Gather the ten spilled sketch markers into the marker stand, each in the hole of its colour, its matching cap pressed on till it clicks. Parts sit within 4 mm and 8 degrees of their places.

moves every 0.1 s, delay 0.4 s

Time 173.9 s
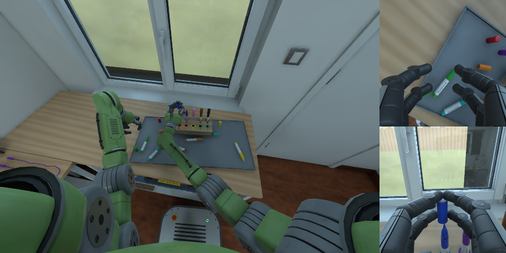C553 R483639390519499598598500481000t519494646i518507646m482514646r482484646e522632270 L420653358502598521590489542034t518525647i518475647m482475647r482525647e442613274

R502499499
R502498499
R502498499
hold
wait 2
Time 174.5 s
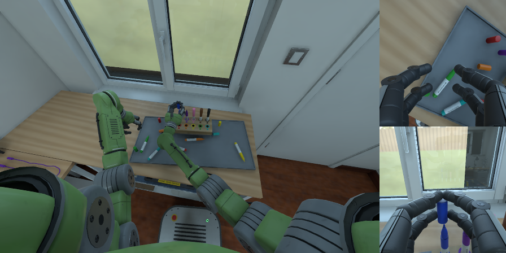C553 R484640390519500598598500481000t519494646i518507646m482514646r482484646e522633270 L420653358502598521590489542034t518525647i518475647m482475647r482525647e442613274

R501504499
R502509499501500500500
R502513499
R501515499
R501516499
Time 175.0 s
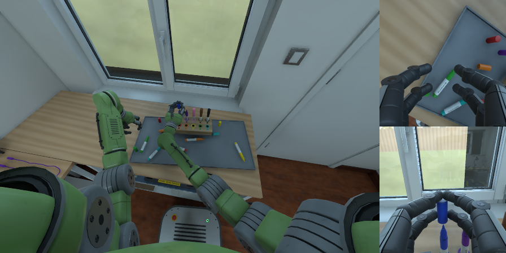C553 R484639390519500598598500481000t519494646i518507646m482514646r482484646e522633270 L420653358502598521590489542034t518525647i518475647m482475647r482525647e442613274

R501516499
R502516499
R502515498
R502514498t500505498i500493497m500490497r500510497
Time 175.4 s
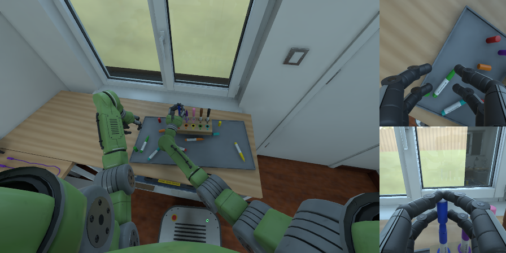C553 R484645390519499598598500481000t519494646i518507646m482514646r482484646e522633270 L420653358502598521590489542034t518525647i518475647m482475647r482525647e442613274

R503516497499500499500t500511494i500484492m500481492r500519492
R503516498t499516491i500477487m500474487r500526488
hold
Ri500477487
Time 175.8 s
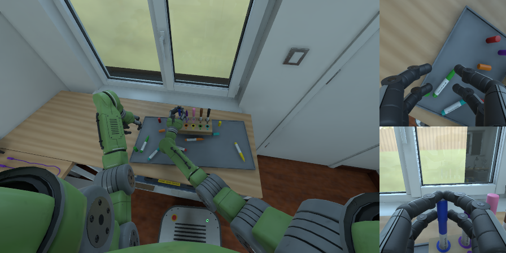C553 R484650390519498598598501481000t519494646i518507646m482514646r482484646e521634272 L420653358502598521590489542034t518525647i518475647m482475647r482525647e442613274

Ri500477488
R503514498t499515493m500476488r500524489
R502507498t499507496i500487493m500484493r500516493
R502500499t499490500i500505499m500500498r500501498
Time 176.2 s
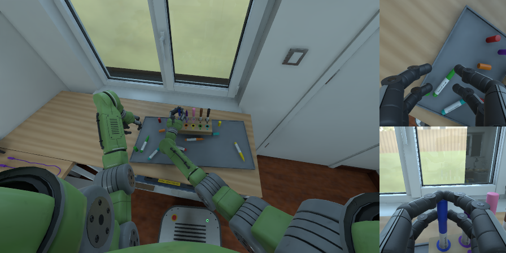C553 R484651391519496598598501481000t519496645i518507645m482513646r482485646e521634273 L420653358502598521590489542034t518525647i518475647m482475647r482525647e442613275

R501497500t499479501i500518501m500512500r500490500
R501496498t500480501i500520501m500514500r500488500
R499496488t500484501i500521502m500514501
R496497480499499501500t500494501i500512501m500507501r500495501
R486502482494499501500t500498500i500503500m500502500
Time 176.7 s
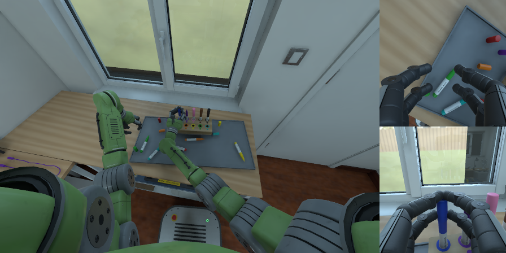C553 R484650391519498598598500481000t519494645i518507645m482513646r482484646e521634272 L420653358502598521590489542034t518525647i518475647m482475647r482525647e442613275

R476506491487498502500i500499500m500499500
R469512505480497503500t500501500
R466517515476497504500
R469518517476498504500
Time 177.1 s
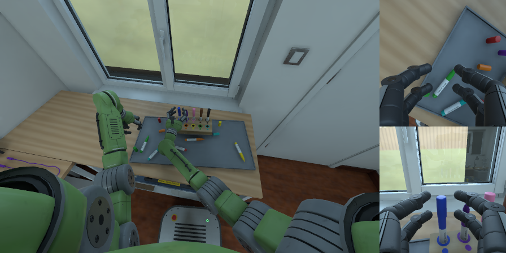C553 R483649386518500598598500482038t519473646i518527646m482528647r482473646e523635268 L420653358502598521590489542034t518525647i518475647m482475647r482525647e442613274

R475516513478498504500
R484514507484498503500
R492511503491499502500
R498507500
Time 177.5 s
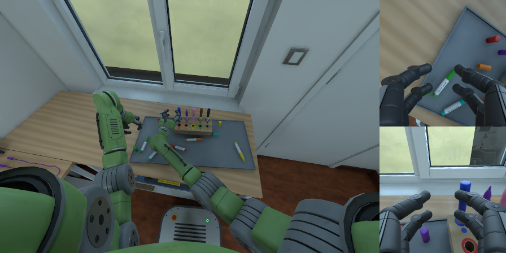C553 R471656387515525596599499485037t519474647i518527646m482527647r482473647e515628273 L420653358502598521590489542034t518525647i518475647m482475647r482525647e442613274

R500501500
hold
hold
R501499499499500500500
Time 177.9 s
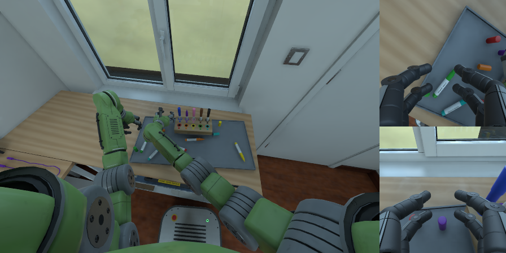C553 R463663391512548587599500486037t519474647i518527646m482527647r482473647e507617282 L420653358502598521590489542034t518525647i518475647m482475647r482525647e443613274

hold
hold
hold
R501511499t500503500i500498500m500497500r500503500
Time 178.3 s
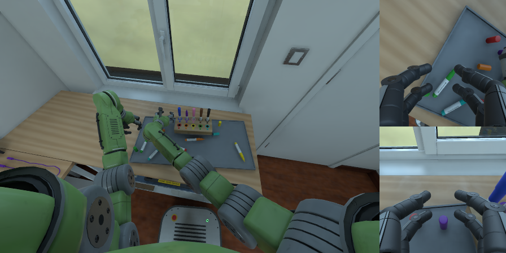C553 R462664391512548587599500487037t519474647i518527646m482527647r482473647e507617282 L420653358502598521590489542034t518525647i518475647m482475647r482525647e443613274

R501523499501500500500t500505500i500495500m500495500r500505500
R501523499t500505500r500505500
R501516499t500505500i500495500m500495500r500505500
R501509498t500505500i500495500m500495500r500505500
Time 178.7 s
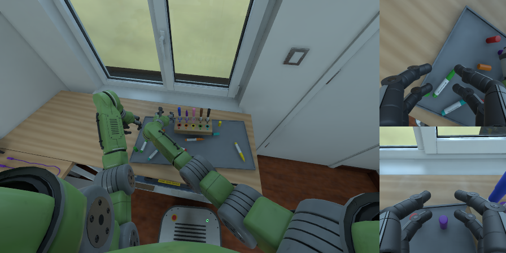C553 R462664391512549586599500486037t519474647i518527646m482527647r482473647e507617282 L420653358502598521590489542034t518525647i518475647m482475647r482525647e443613274

R501503498t500505500i500495500m500495500r500505500
R501500499t500505500i500495500m500495500r500505500
R501499499t500505500i500495500m500495500r500505500
Rt500505500i500495500m500495500r500505500
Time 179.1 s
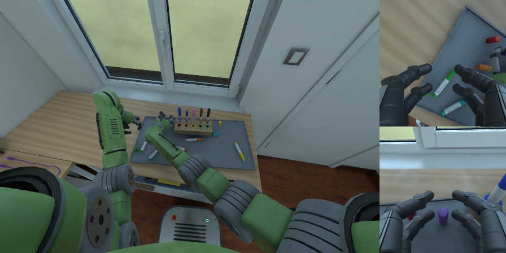C553 R462673391512548587599500486027t519479647i518522646m482522647r482478647e506617284 L420653358502598521590489542034t518525647i518475647m482475647r482525647e443613274

Rt500505500i500495500m500495500r500503500
Rt500505500i500495500m500500499r500500499
Rt500505500i500495500m500500499
Rt500505500i500495500
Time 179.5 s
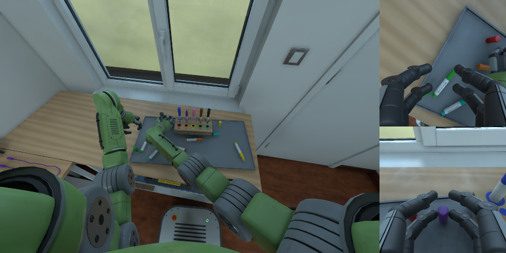C553 R462674391512548587599500486013t519486647i518516646m482516647r482484647e505617284 L420653358502598521590489542034t518525647i518475647m482475647r482525647e443613274

Rt500504500i500495500r500501500
Rt500503500i500495500r500501500
R501498499t500502499i500497499m500496499r500504499
R501492499t500508495i500489494m500488495r500512495
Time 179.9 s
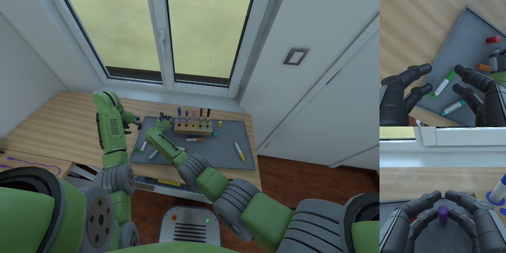C553 R462674391512548587599500486003t519492647i518511647m482516647r482484647e505617284 L420653358502598521590489542034t518525647i518475647m482475647r482525647e443613274

R502485498t500503498i500496497m500495498r500505498
R507474493
R514465487m500496499
R523459484500499500500
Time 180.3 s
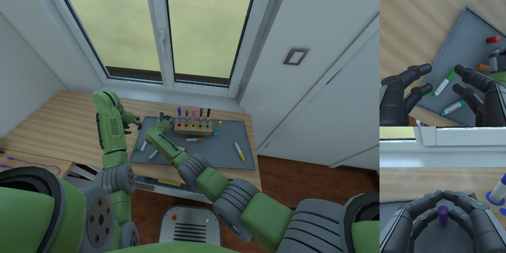C553 R462674391512548587599500486000t519494647i518508647m482516647r482484647e505617284 L420653358502598521590489542034t518525647i518475647m482475647r482525647e443613274

R530457485
R536457488500498500500
R538459491501498500500
R541461494501498500500
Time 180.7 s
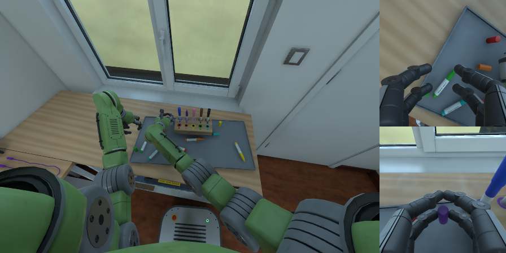C553 R465664389512548587599500487000t519495646i518508646m482516646r482485646e511620279 L420653358502598521590489542034t518525647i518475647m482475647r482525647e443613274

R542465499500498500500
R538475508500498499500
R531486516500498499500
R519496519
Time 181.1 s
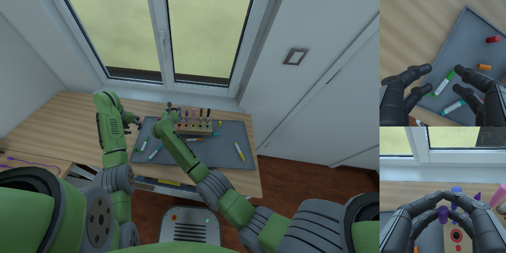C553 R478646384508548587600501490000t519495646i518508646m482516646r482485646e523623270 L420653358502598521590489542034t518525647i518475647m482475647r482525647e442613274

R508502517
R502504509501500500500
hold
hold
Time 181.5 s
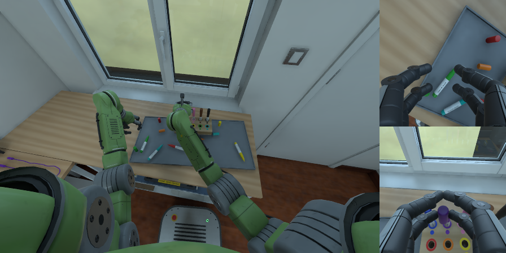C553 R494635387505549587600500494000t519495646i518508646m482516646r482485646e530623269 L420653358502598521590489542034t518525647i518475647m482475647r482525647e442613274

hold
R501499499t500502499
hold
hold
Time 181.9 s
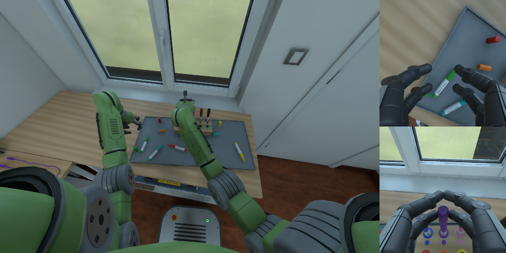C553 R496637391505548588600500494000t519495646i518508646m482516646r482485646e531622271 L420653358502598521590489542034t518525647i518475647m482475647r482525647e442613274

hold
Ri500497499
hold
hold
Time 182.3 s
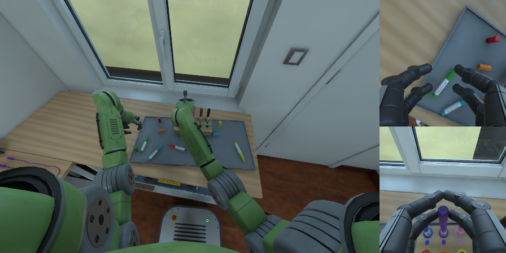C553 R496636392505548588600500494000t519495646i518508646m482516646r482485646e531622271 L420653358502598521590489542034t518525647i518475647m482475647r482525647e442613274

R500503499501500500500
R499508498502500499500
R500513498
R501515499
R501516499
R501516499502500500500
R501512497512500500500
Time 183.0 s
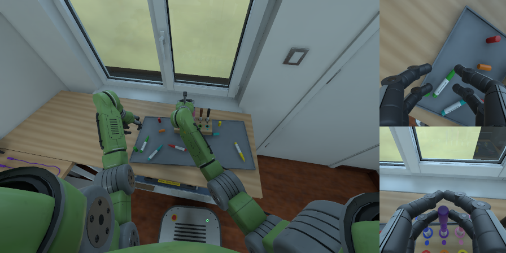C553 R495638391505547588600499494000t519495646i518508646m482516646r482485646e531623271 L420653358502598521590489542034t518525647i518475647m482475647r482525647e442613274

R501509494523500499500
R501508492529500498500
R500510492528499498500
R499514494518499498500
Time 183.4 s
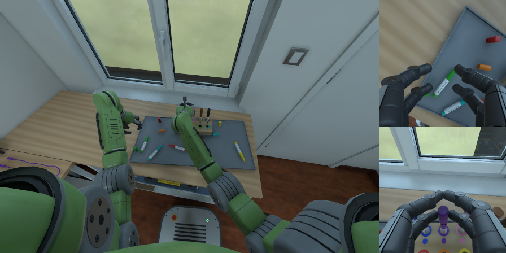C553 R495645392506545589600499494000t519495646i518508646m482516646r482485646e531626270 L420653358502598521590489542034t518525647i518475647m482475647r482525647e442613274

R499517497507499499500
R501516498
R503517497500500500500t500509496i500488494m500487495r500512495
R503516497t499514493i500479489m500479491r500521491
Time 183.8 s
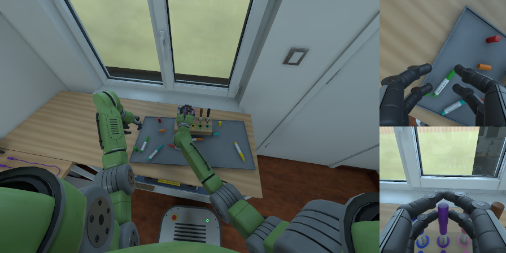C553 R496647390506511599600499494000t519495646i518508646m482516646r482485646e534637263 L420653358502598521590489542034t518525647i518475647m482475647r482525647e442613274

Rt499516491i500476487m500477489r500523489
R503515499
Rt499515492
hold
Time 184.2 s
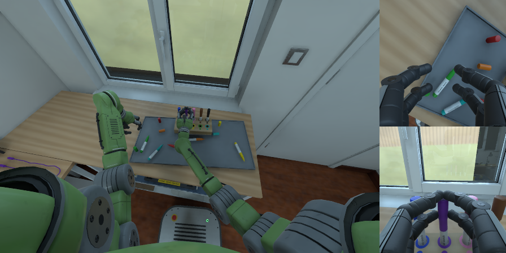C553 R495651390505503600600499495000t519495646i518508646m482514646r482485646e534640264 L420653358502598521590489542034t518525647i518475647m482475647r482525647e442613275

hold
R503517499
R503519499
R503521498
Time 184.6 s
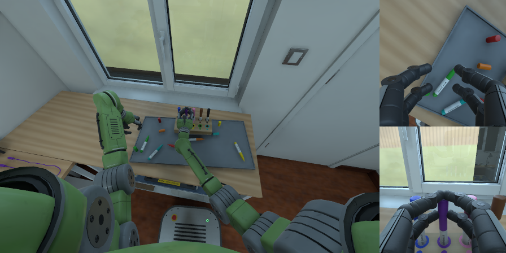C553 R495651390505502600600499495000t520497645i518507646m482513646r482487645e534640264 L420653358502598521590489542034t518525647i518475647m482475647r482525647e442613275

R503523498
hold
hold
R503525498
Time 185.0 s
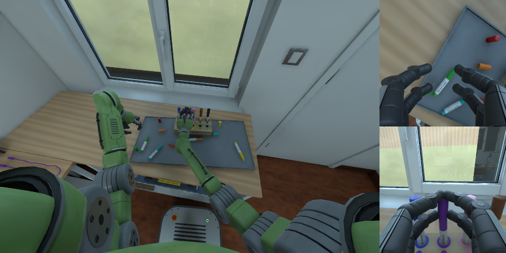C553 R495651390505502600600499495000t520497645i518508646m482513646r482487645e534640264 L420653359502598521590489542034t518525647i518475647m482475647r482525647e442613276

R503527498
R504529498
R504530498
hold
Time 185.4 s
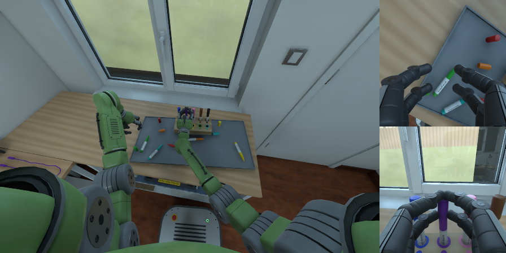C553 R495651391505501600600499495000t520497645i518508646m482513646r482487645e533640265 L420653359502598522590489542034t518525647i518475647m482475647r482525647e442613276

hold
R504532498
R504534498
R504536498
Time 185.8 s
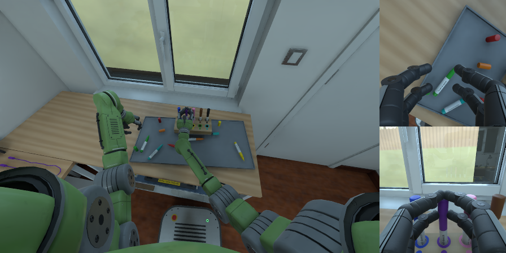C553 R495651391505500600600499495000t520497645i518508646m482513646r482487645e533640266 L420653359502598522590489542034t518525647i518475647m482475647r482525647e442613277

R504538498
hold
hold
R504530499
R504523499
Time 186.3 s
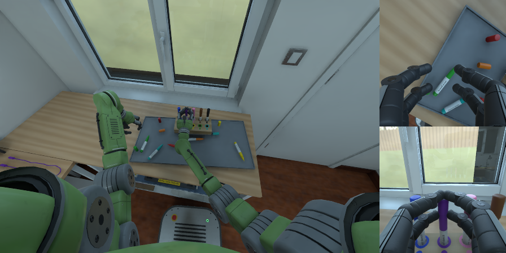C553 R495651391505499600600500495000t520497645i518508646m482513646r482487645e533641266 L420652359502598522590489542034t518525647i518475647m482475647r482525647e442613277

R503515500
R502507500
R501502500
R501498500
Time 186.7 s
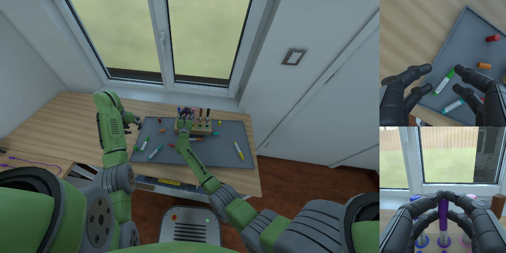C553 R495651391505500600600499495000t520497645i518508646m482513646r482487645e533641266 L420653359502598522590489542034t518525647i518475647m482475647r482525647e442613277

R501496499
R501495499
R501494499
R501495498
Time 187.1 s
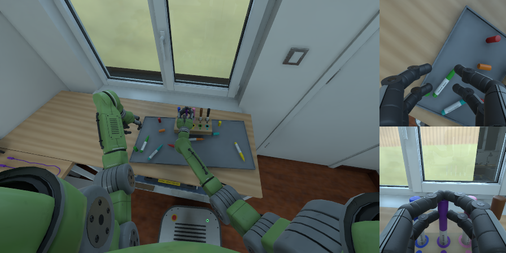C553 R495650390505503600600498495000t519497645i518507646m482513646r482487645e534640263 L420653358502598521590489542034t518525647i518475647m482475647r482525647e442613275

R501496498
hold
hold
hold
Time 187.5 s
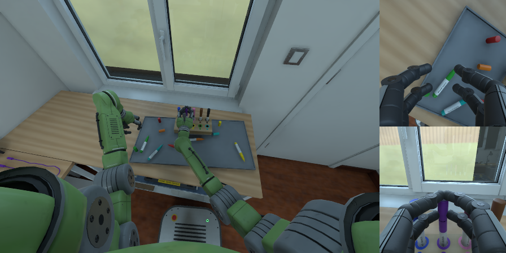C553 R495649389506505600600498495000t519497645i518507646m482513646r482487645e534639262 L420653358502598521590489542034t518525647i518475647m482475647r482525647e442613274

R501495499
R501489499
R501484499
R501482499
R501483499
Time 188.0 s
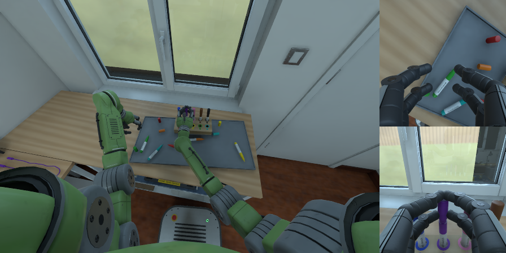C553 R495648389506504600600498494000t519497645i518507646m482513646r482487645e534639262 L420653358502598521590489542034t518525647i518475647m482475647r482525647e442613274

R500484499
R500488499
R501492499
hold
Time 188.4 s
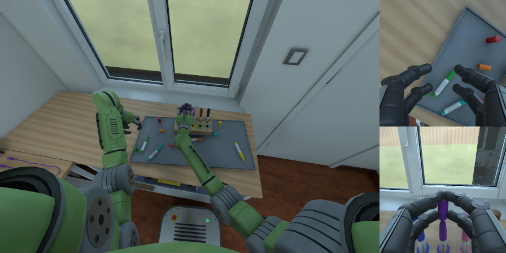C553 R495642389506505600600498494000t519497645i518507646m482513646r482487645e534638262 L420653358502598521590489542034t518525647i518475647m482475647r482525647e442613274

R501498499
hold
hold
R501510497499500498500
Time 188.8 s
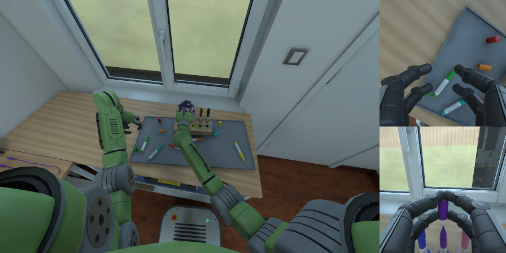C553 R495637389506504600600498495000t519497645i518507646m482513646r482487645e534636262 L420653358502598521590489542034t518525647i518475647m482475647r482525647e442613274

R501520496499500496500
R501522497499500497500
R501518498
R501517498
R501517499
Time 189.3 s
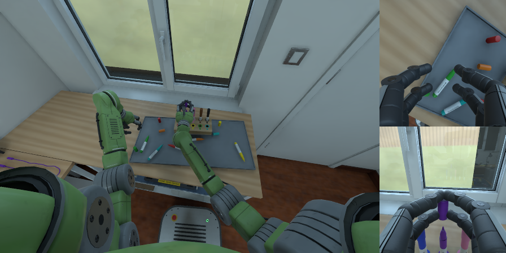C553 R495640389506505600600496494000t519497645i518507646m482513646r482487645e534637262 L420653358502598521590489542034t518525647i518475647m482475647r482525647e442613274

R501515499t499510495i500482491m500484493r500516493
R502513498t499506497i500489495m500491496r500509497
R502514497t499504498i500491496m500493497r500507498
R503516498
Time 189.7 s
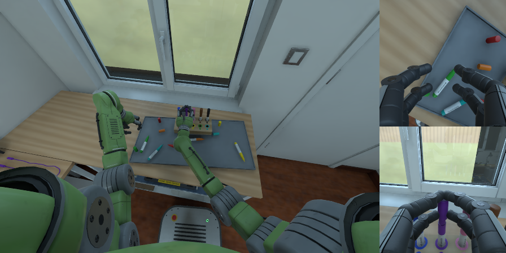C553 R495647388506506600600494494000t519497645i518507646m482513646r482487645e534638261 L420653358502598521590489542034t518525647i518475647m482475647r482525647e442613274

R503516498
Rt499504498i500492497m500494498r500507497
hold
hold
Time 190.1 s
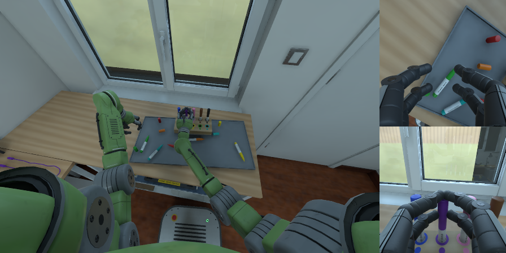C553 R495650389506504600600495495000t519497646i518508646m482514646r482486646e534639263 L420653358502598521590489542034t518525647i518475647m482475647r482525647e442613275

R503517498
R503519498
R503521498i500491496m500493497r500508497
R504523498t499505498i500489496m500492497r500509497
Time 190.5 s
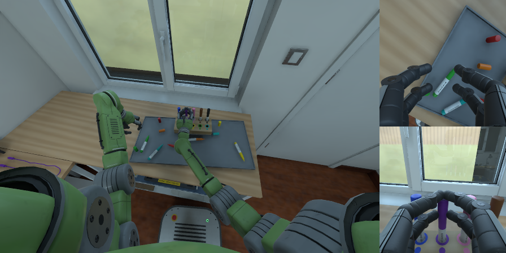C553 R495651389506503600600495495000t520496646i518508646m482513646r482486646e534640263 L420653358502598521590489542034t518525647i518475647m482475647r482525647e442613275

Rt499506497i500488494m500491496r500510496
Rt499507497i500487494m500489496r500512496
R503523498t498508496i500485493m500488495r500513495
Ri500484493m500487495r500514494
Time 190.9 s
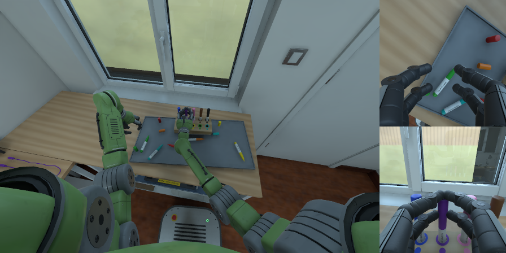C553 R495651390506502600600495495000t520497646i518508646m482513645r482486646e534640264 L420653359502598521590489542034t518525647i518475647m482475647r482525647e442613276

Rt498509495i500483491m500486494r500515493
R504525498t499510495i500482491m500485494r500517493
R504527497t499511494i500480490m500484493r500518492
R504529497i500479489m500483492r500519491
R504530498t498512493i500478488m500482491r500520491
R505530498t498513493i500477487m500481491r500521490
